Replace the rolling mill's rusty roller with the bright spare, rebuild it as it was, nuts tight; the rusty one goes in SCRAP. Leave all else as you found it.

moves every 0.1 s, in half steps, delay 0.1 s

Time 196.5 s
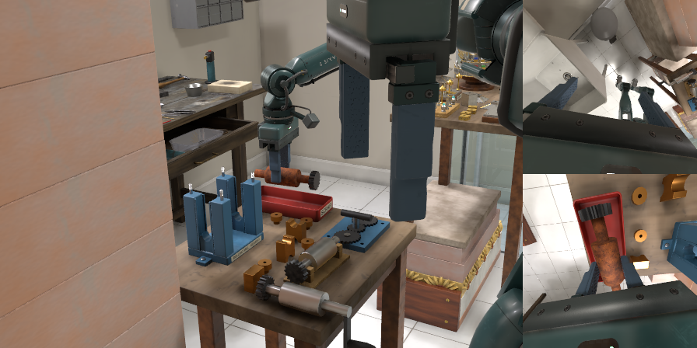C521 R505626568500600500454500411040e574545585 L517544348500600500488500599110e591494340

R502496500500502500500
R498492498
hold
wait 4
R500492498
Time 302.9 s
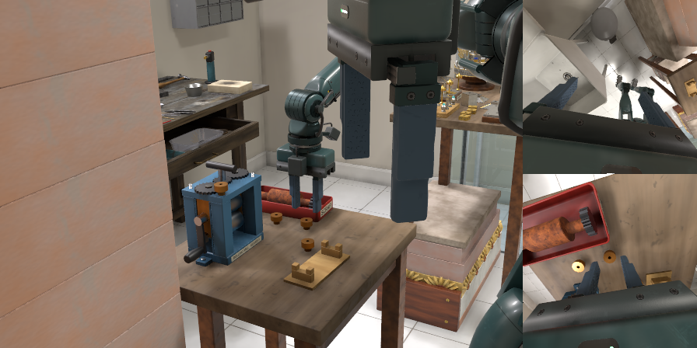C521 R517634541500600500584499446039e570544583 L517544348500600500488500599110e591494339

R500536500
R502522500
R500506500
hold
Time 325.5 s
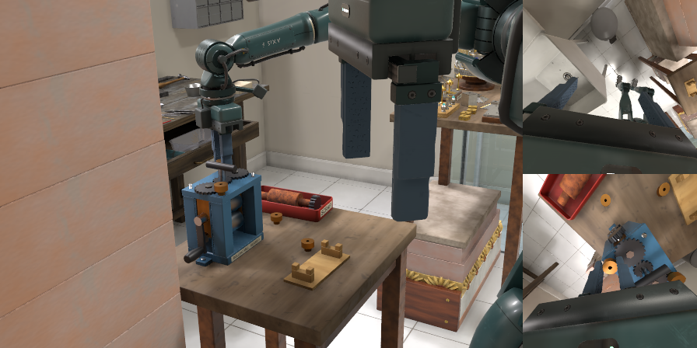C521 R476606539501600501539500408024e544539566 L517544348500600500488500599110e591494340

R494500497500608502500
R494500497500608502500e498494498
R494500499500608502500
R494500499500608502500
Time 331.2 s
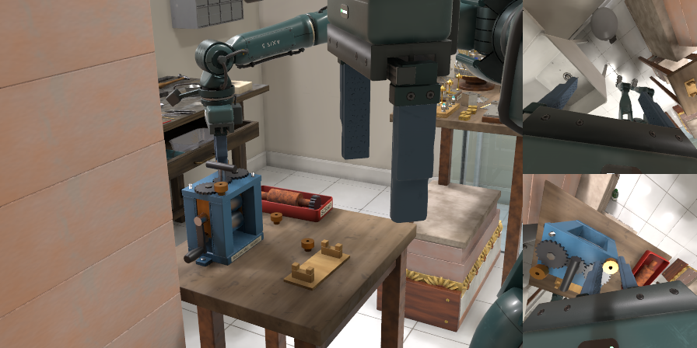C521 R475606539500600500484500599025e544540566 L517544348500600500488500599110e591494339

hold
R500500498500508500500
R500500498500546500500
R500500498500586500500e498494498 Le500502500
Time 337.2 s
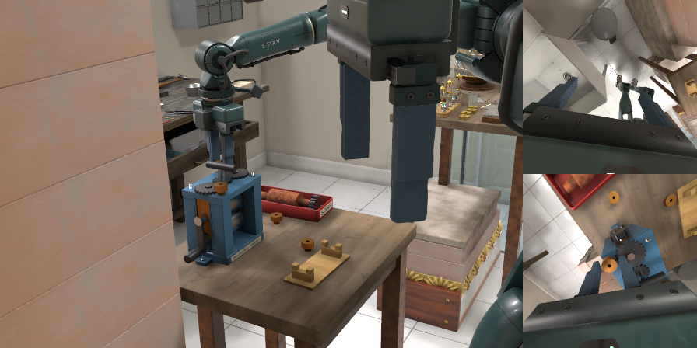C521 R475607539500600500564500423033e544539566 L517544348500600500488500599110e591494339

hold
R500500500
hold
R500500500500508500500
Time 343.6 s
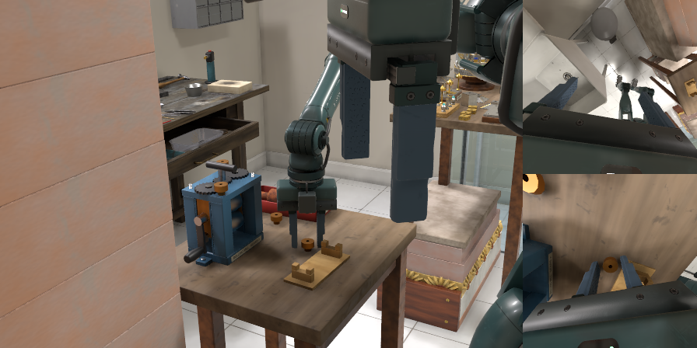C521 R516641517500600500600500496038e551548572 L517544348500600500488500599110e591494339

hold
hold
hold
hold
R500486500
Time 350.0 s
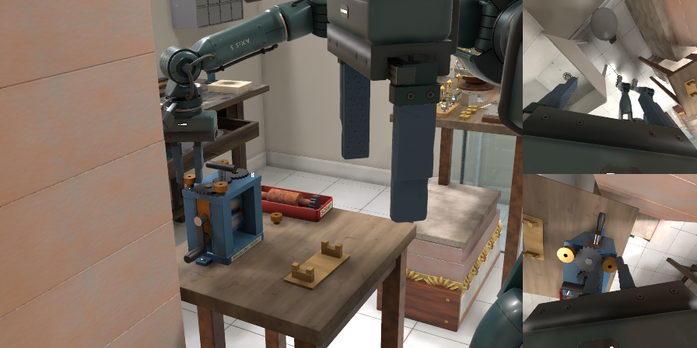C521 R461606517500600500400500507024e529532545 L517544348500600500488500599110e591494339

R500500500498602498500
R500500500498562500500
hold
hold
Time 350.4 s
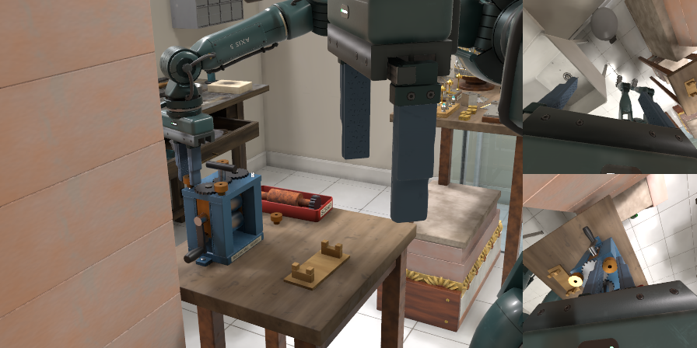C521 R461606517500600500432500573024e529532544 L517544347500600500488500599110e591494339

hold
R500500500500500500510
R500500500500500500509
hold
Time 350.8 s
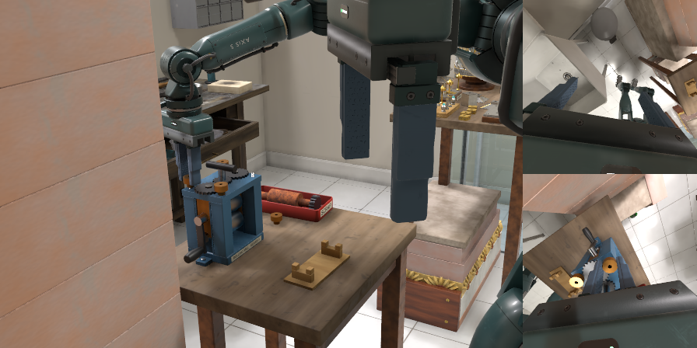C521 R461606518499600500435500576030e529531544 L517544348500600500488500599110e591494339

hold
R500500498500476500500
R500500498500432500500e498500498
R500500500500402500500
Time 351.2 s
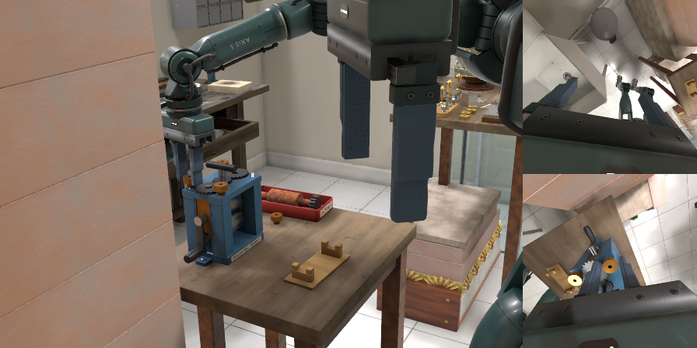C521 R461606517500600500424500565033e529532544 L517544348500600500488500599110e591494339

R498500500502394500500
R500502500502394500500
R500502500500392500500
R500500502500394500500
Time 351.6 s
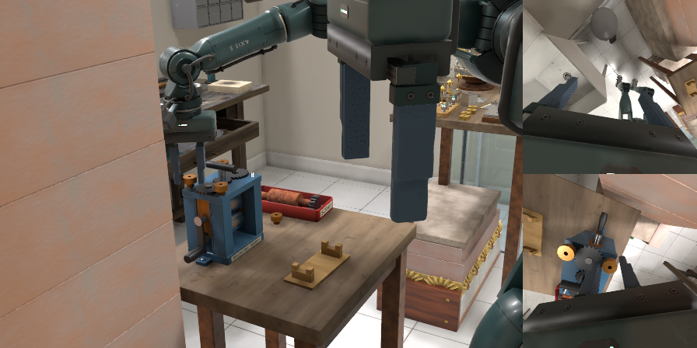C521 R461606517500600500400500490033e529533544 L517544348500600500488500599110e591494339

R500500500500394500500
R500500500500392502500
R500500500500392502500
R500500500502392502500e498498500
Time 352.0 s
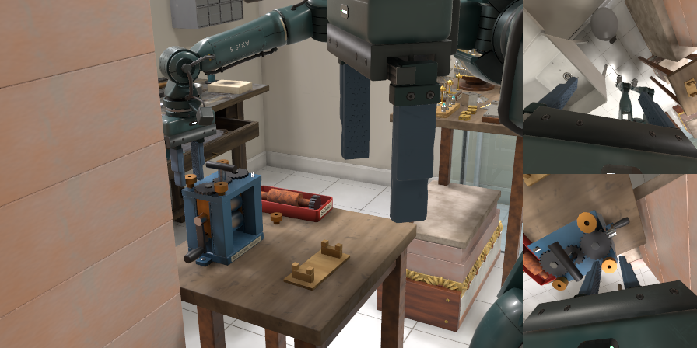C521 R461606517500600499439499421033e529535545 L517544347500600500488500599110e591494339

R498500500502392500500
R498498498500394500500
R500500500500394500500
R502500500500394500500
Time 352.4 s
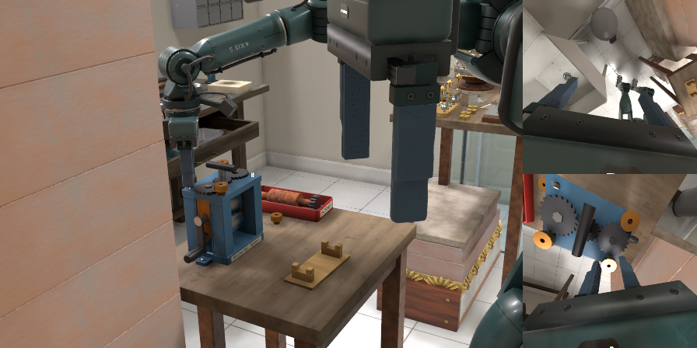C521 R461606517500600500516500401033e529535545 L517544347500600500488500599110e591494339

R500502500500392500500
R500500500500392502500
R500500500500392502500
R500500500500392500500
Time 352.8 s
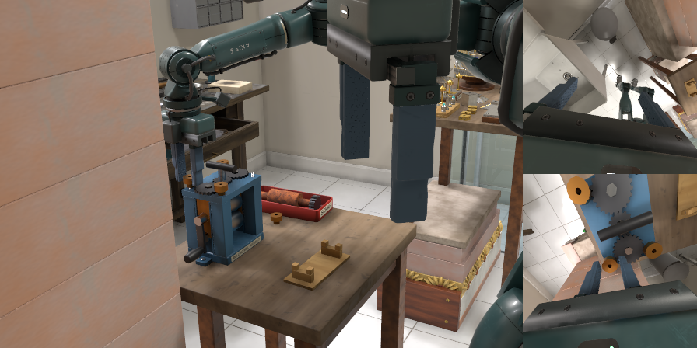C521 R461606517500600499584500445033e530537546 L517544348500600500488500599110e591494339

R500500500502392500500
R500500498500394500500e500496498
R500500500500394500500
R498500500500394502500
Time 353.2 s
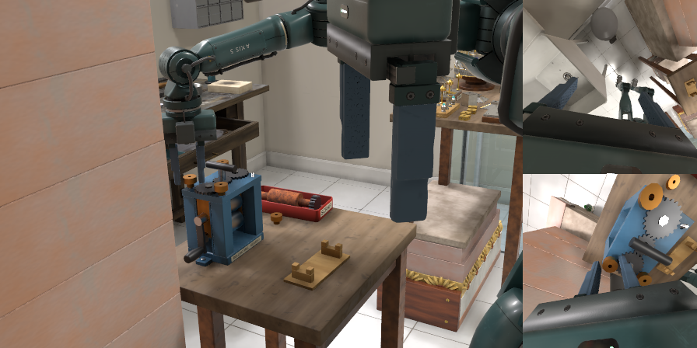C521 R461606517500600500597500524033e530537546 L517544348500600500488500599110e591494339

R500502500500392500500
R500500500502392500500
R500500500502392502500
R500500500500392500500
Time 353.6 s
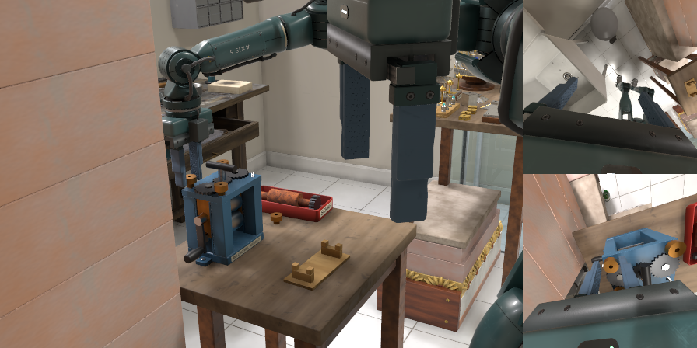C521 R461606517500600500548500588033e530538546 L517544348500600500488500599110e591494339

R500500500500394500500
R500500500500418500500
R500500500500462500500
R500500500500490500500
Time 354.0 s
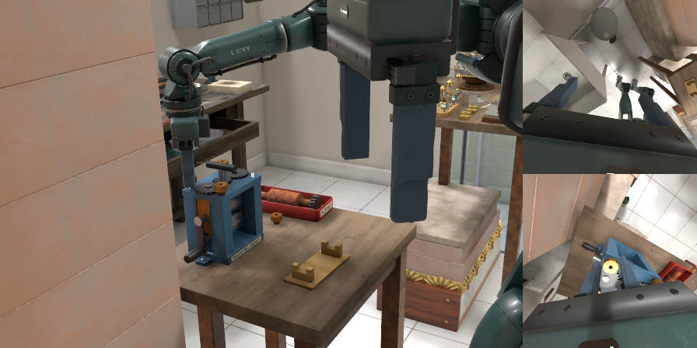C521 R461606517500600499483501599033e530539546 L517544348500600500488500599110e591494339

hold
hold
R500500500500500500467
hold
hold
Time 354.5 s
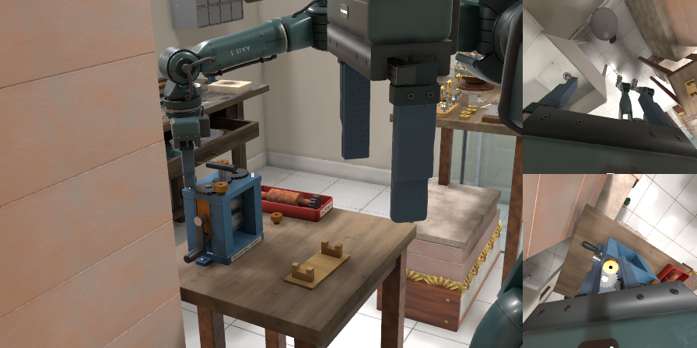C521 R461606517500600499481501598028e530539546 L517544348500600500488500599110e591494339

hold
R500500498500526500500
R500500498500568500500
R500500498500596500500e500492498
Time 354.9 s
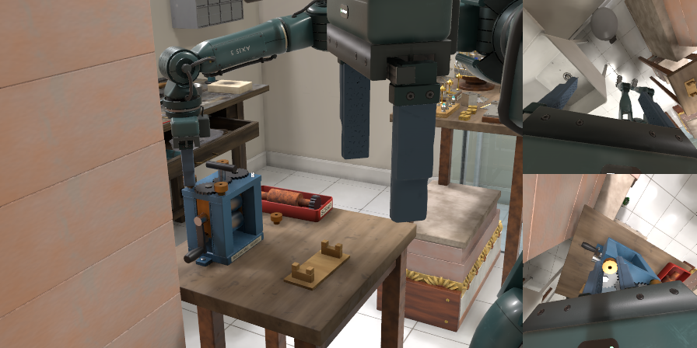C521 R461606517500600500490500599024e530539546 L517544348500600500488500599110e591494339

R500500498498608500500
R501500496498610500500
R501500496498608500500
R499500496498606500500
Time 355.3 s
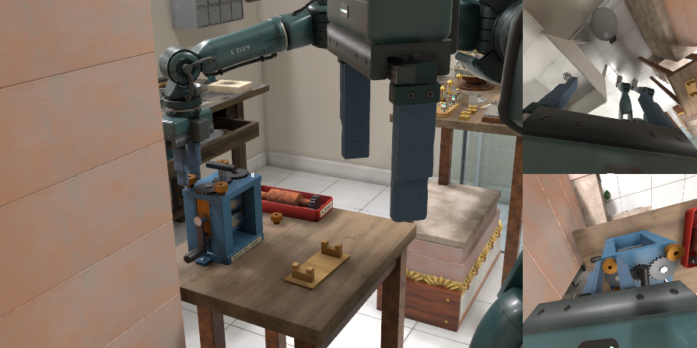C521 R461606518500600500563500578024e530538546 L517544348500600500488500599110e591494339

R499500496498606500500
R499500496498608500500e499490496
R499500496498608500500
R497500495498608500500
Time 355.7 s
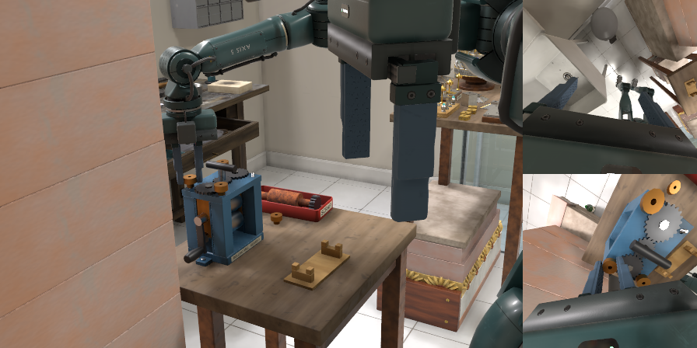C521 R461606518500600500600500508024e530537546 L517544348500600500488500599110e591494339

R497500493498608500500
R497500495498608502500
R495500495498606502500
R495500495498606502500
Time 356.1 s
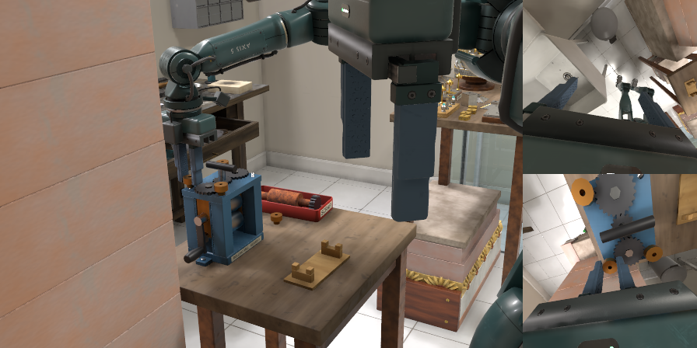C521 R461606518500600501580500440024e530536545 L517544348500600500488500599110e591494339

R495500495498608502500
R495500495498610502500e499490496
R494500497498608502500
R494500497498606502500
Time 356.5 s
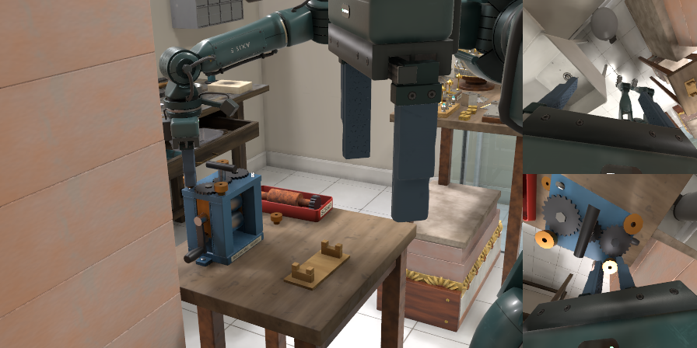C521 R462606517501600500510500401024e529535545 L517544348500600500488500599110e591494339

R494500497498608502500
R494500497498610502500
R494500499500608502500
R494500499500608502500
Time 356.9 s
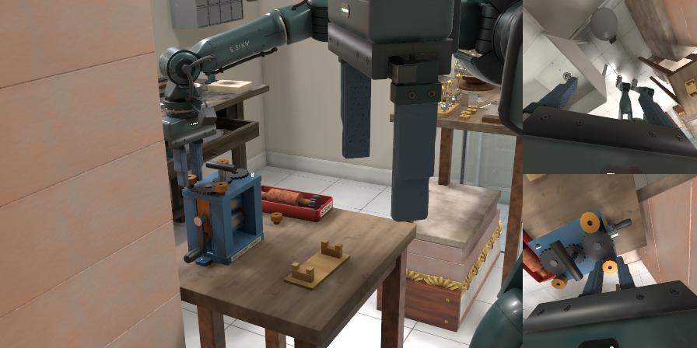C521 R461606517501600500427501432024e529534544 L517544348500600500488500599110e591494339

R494500499498608502500
R496500499500608502500e499488496
R496500499500608502500
R496500499500608502500
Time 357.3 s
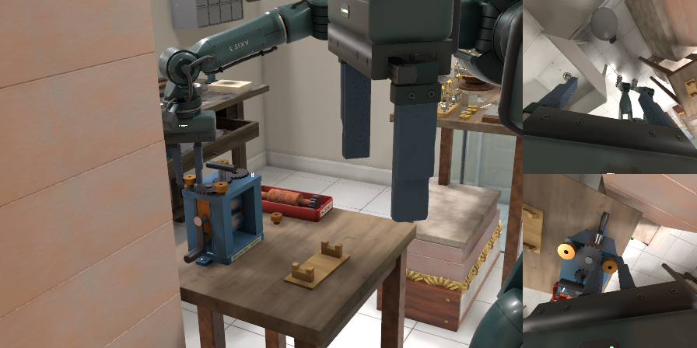C521 R461606517501600500400501507024e529533544 L517544348500600500488500599110e591494339

R496500499500608500500
R498500500500584502500
R498498498500540502500
hold
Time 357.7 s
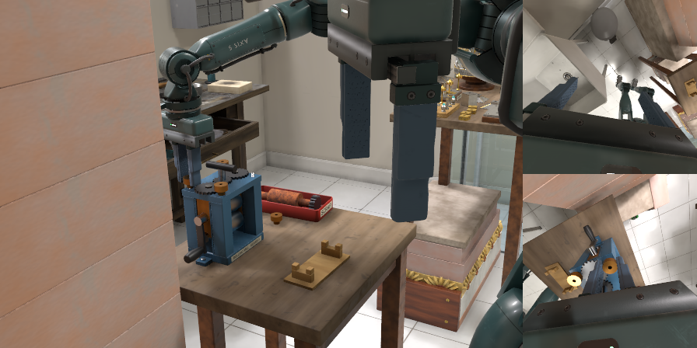C521 R461606517500600500432500573024e529532543 L517544348500600500488500599110e591494339

hold
R498498498500500500510
R498498498500500500509
hold
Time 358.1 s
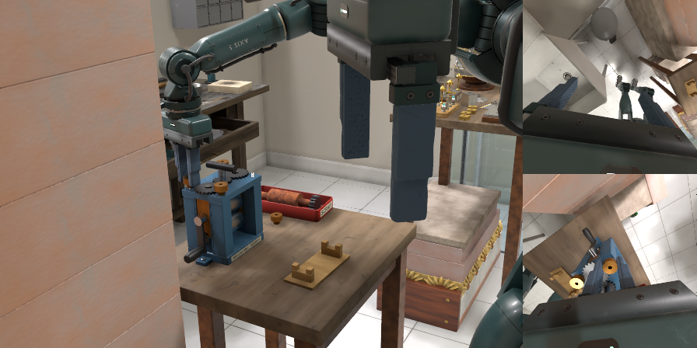C521 R461606517500600500435500576025e529532543 L517544348500600500488500599110e591494339

hold
R500502502500492500500
R500502502500454500500
R502500500500414500500
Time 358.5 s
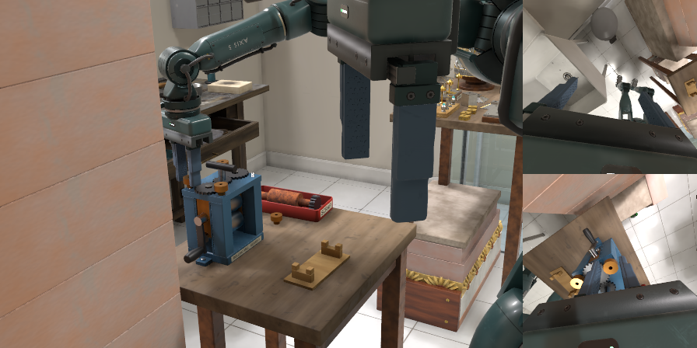C521 R461606517500600500433500575033e529532543 L517544348500600500488500599110e591494339

R500500500500396502500
R500500500500394502500
R500500500500392500500
R500500500502392500500e498500498
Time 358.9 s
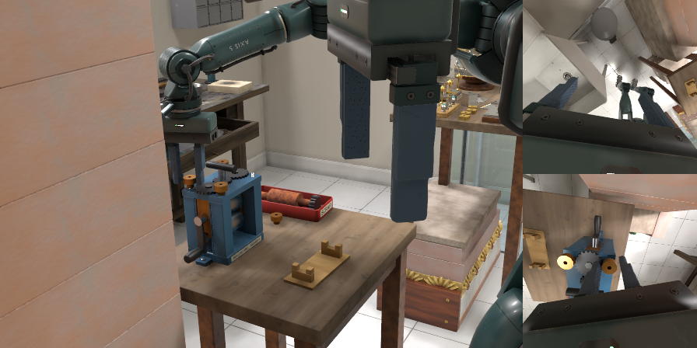C521 R461606517500600499401500512033e529533544 L517544348500600500488500599110e591494339

R500500500502394500500
R500500500500392500500
R500502500500392500500
R500500502500392502500
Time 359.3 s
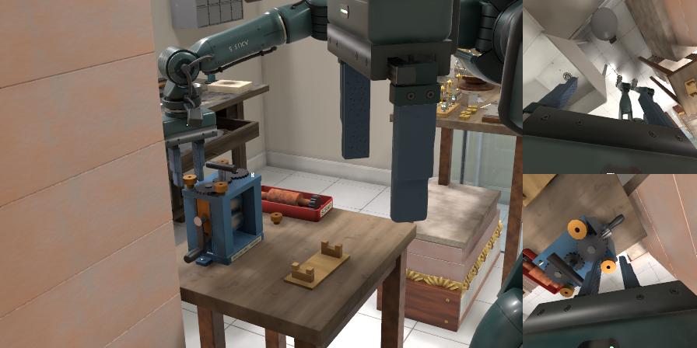C521 R461606517500600500424500435033e529534544 L517544347500600500488500599110e591494339

R500498500500394502500
R500500500500394500500
R500502500502392500500
R500500500500392502500
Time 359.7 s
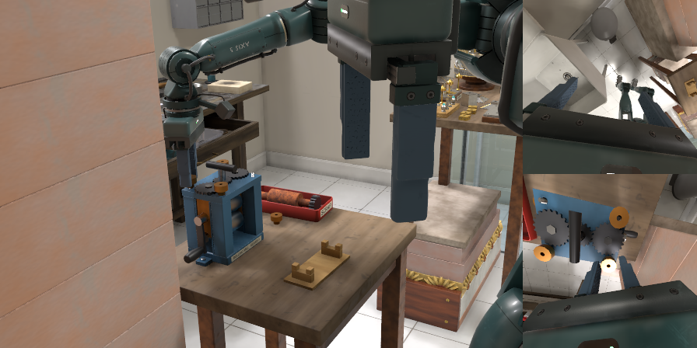C521 R461606517500600499486499401033e529536545 L517544348500600500488500599110e591494339

R500500500500392502500
R500500500502394500500e500498498
R500500500502394500500
R500498498500394500500
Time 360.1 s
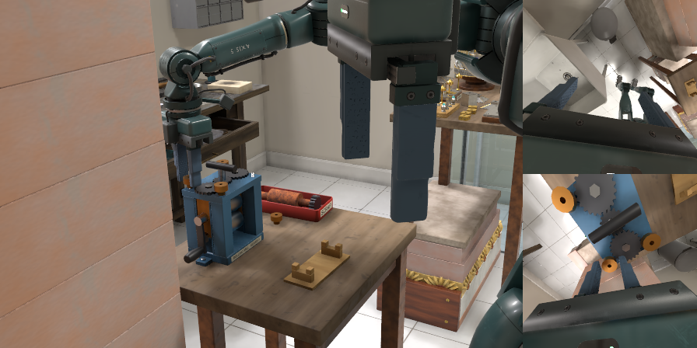C521 R461606517500600500571500429033e529537545 L517544348500600500488500599110e591494339

R500500500500394500500
R500500500500392500500
R500502502500392500500
R500502500500392500500
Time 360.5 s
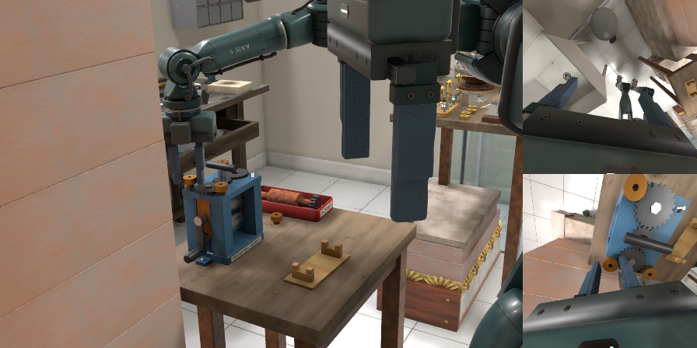C521 R461606517500600500600500504033e530538545 L517544348500600500488500599110e591494339

R500500500500392500500
R500498500500392502500e498496500
R500500500500392502500
R500500500502392500500
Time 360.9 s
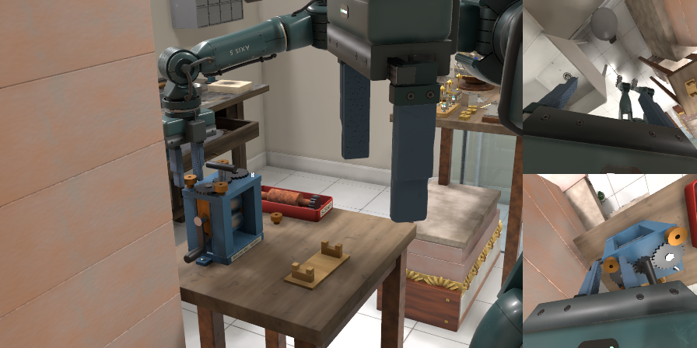C521 R461606517500600499565500576033e530538546 L517544348500600500488500599110e591494339

R500500500502394500500
R500500500500400500500
R500500500500438500500
R500500500
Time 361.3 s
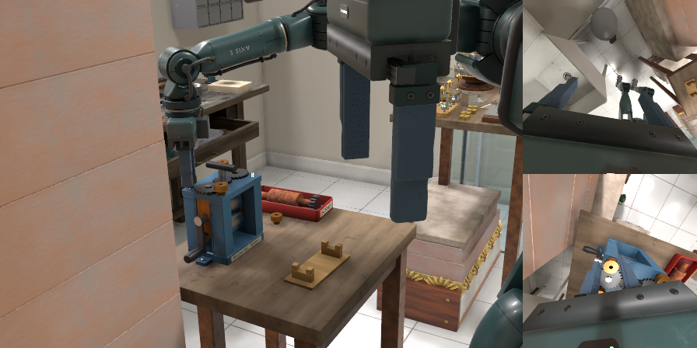C521 R461606517500600500491500600033e530539546 L517544348500600500488500599110e591494339

hold
R500500500500500500500
hold
hold
R500500500500500500467
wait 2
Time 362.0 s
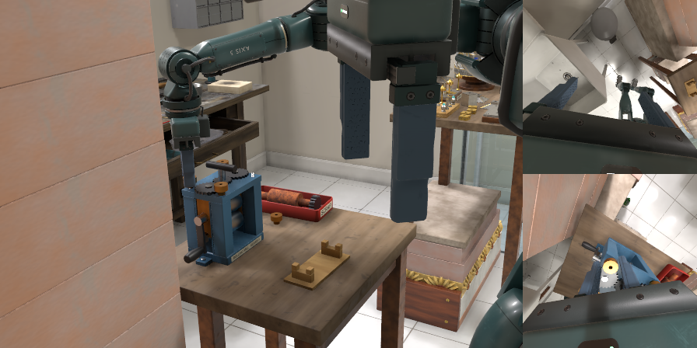C521 R461606517500600500482500598032e530539546 L517544348500600500488500599110e591494339

hold
R500500498500508500500
R500500498500546500500
R500502498500586500500
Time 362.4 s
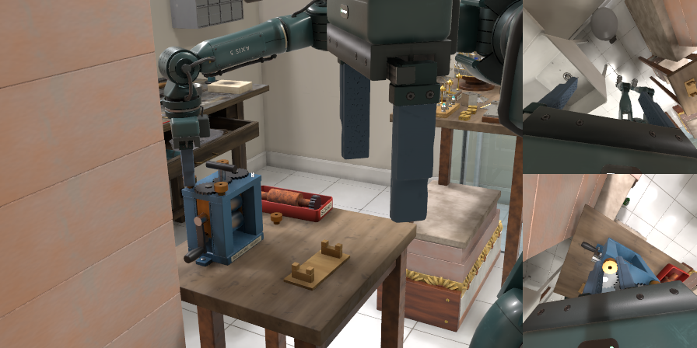C521 R461606517500600500484500599024e530539546 L517544348500600500488500599110e591494339

R500500498498604500500
R501500496498606500500
R501500496498608500500e498492498
R501500496498608500500
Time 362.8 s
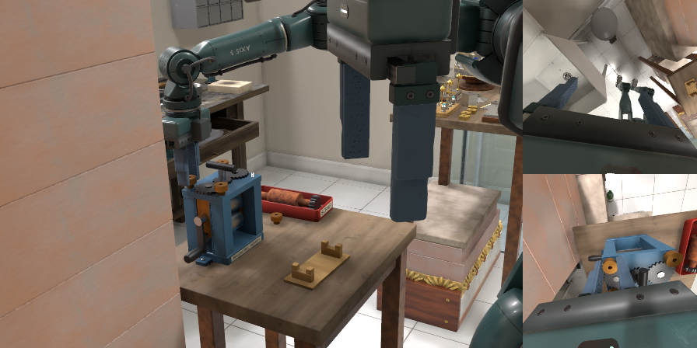C521 R461606518500600500553500585024e530539546 L517544348500600500488500599110e591494339

R501500494498608500500
R499500494498610500500
R499500494498610500500
R497500493498608500500
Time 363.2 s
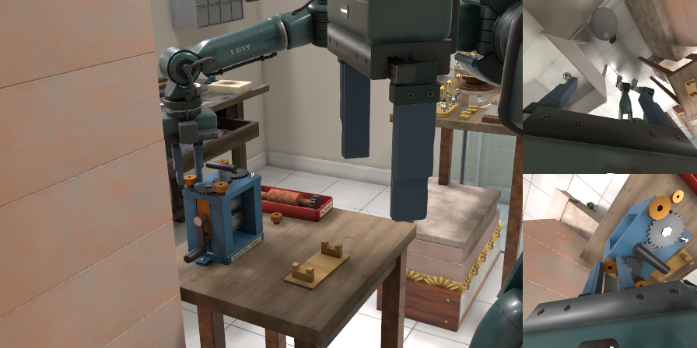C521 R461606518500600501596500529024e530538546 L517544348500600500488500599110e591494339

R497500493498608500500
R497500493498608502500e498492498
R495500493498606502500
R495500493498608502500
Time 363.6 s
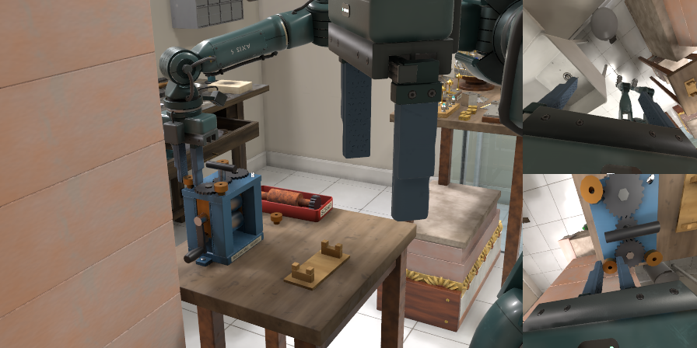C521 R462606518500600501580500440024e530537545 L517544348500600500488500599110e591494339

R495500495498608502500
R493500495498608502500
R493500495498606502500e497490493
R492500497498608502500
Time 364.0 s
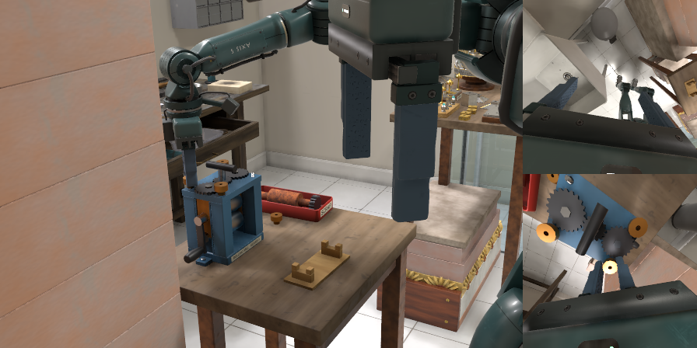C521 R462606517501600501511500401024e529536545 L517544348500600500488500599110e591494339

R492500497498608502500
R492500497500608502500
R494500499500610502500
R494500499500608502500
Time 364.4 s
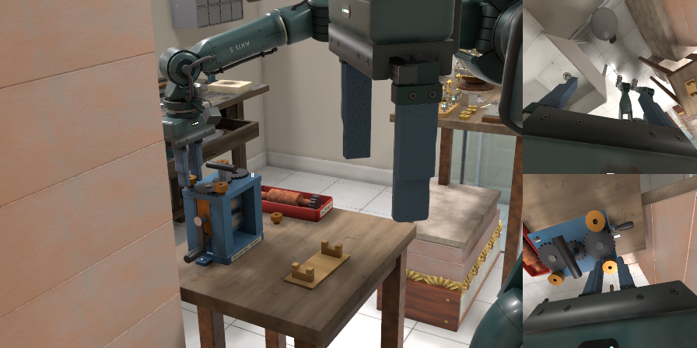C521 R462606517501600500434501424024e529535544 L517544348500600500488500599110e591494339

R494500499500608502500
R494500499500608502500
R496500499500608502500
R496500499500608502500e499488496
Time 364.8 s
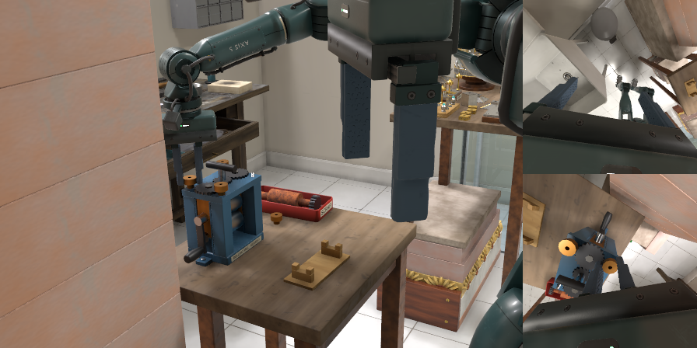C521 R461606517501600500401501486024e529534544 L517544348500600500488500599110e591494339

R496500499500608500500
R498500500500600500500
R498500500500562500500
R500500500500522500500
